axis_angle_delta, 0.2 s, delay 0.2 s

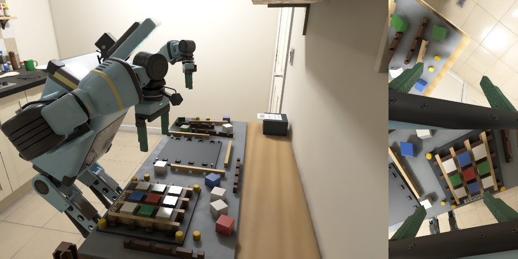R 426 -298 1073, 0 0 -100, -17 -99 0, 110. L 349 440 1039, 8 -17 -98, -36 91 -19, 110. Base. Camera 691 -970 1406, -20 90 -39, 98 22 0

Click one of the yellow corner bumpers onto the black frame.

right position: 0.0 0.0 0.0
left position: 1.7 -1.3 -3.2; rotation: -0.28 0.36 -0.89 4.5
base: 0.0 0.0 0.0
